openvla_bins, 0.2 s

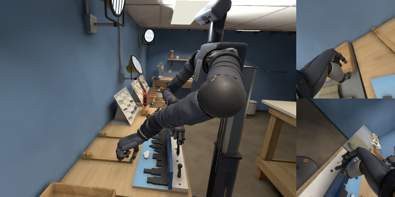R 170 239 860, -3 98 22, 13 22 -97, 14, tips 15 32 125, 24 60 125, 6 61 125, -10 43 56, -22 41 51. L -96 259 663, -15 95 26, 99 12 12, 19, tips 15 -23 124, 16 -70 125, 6 -43 74, -10 -40 66, -22 -39 60. Base. Camera 614, 4 -96 -27

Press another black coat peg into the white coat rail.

125 137 124 137 123 128 1 128 128 128 128 128 128 128 128 128 128 128 128 128 128 128 128 128 128 128 128 128 51 128 128 128 128 128 128 128 128 128 128 128 128 128 128 128 128 128 128
